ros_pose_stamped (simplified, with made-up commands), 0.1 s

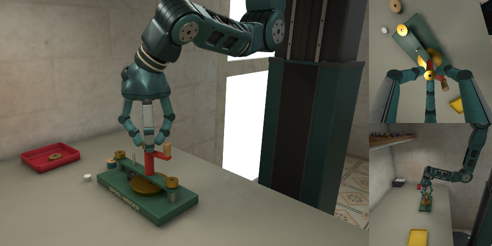R 408 3 132, -1 0 -100, -60 80 1, 27, tips 0 -22 151, 19 11 151, -18 10 152. Base. Camera 628 484 340, -51 -80 -31, -84 54 0
pose: {position: {x: 0.4077, y: 0.0026, z: 0.1318}, orientation: {x: 0.314, y: -0.949, z: -0.003, w: 0.006}}
gripper: {position: 0.0268}
thumb: {thumb_x: 0.0000, thumb_y: -0.0221, thumb_z: 0.1514}
index: {index_x: 0.0192, index_y: 0.0111, index_z: 0.1513}
middle: {middle_x: -0.0181, middle_y: 0.0105, middle_z: 0.1521}
base: {forward: 0.0000, left: 0.0000, turn_left: 0.000}

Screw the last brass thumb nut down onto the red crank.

pose: {position: {x: 0.4087, y: 0.0020, z: 0.1317}, orientation: {x: 0.520, y: -0.854, z: -0.001, w: 0.000}}
gripper: {position: 0.0115}
thumb: {thumb_x: 0.0000, thumb_y: -0.0151, thumb_z: 0.1494}
index: {index_x: 0.0102, index_y: 0.0061, index_z: 0.1483}
middle: {middle_x: -0.0081, middle_y: 0.0045, middle_z: 0.1481}
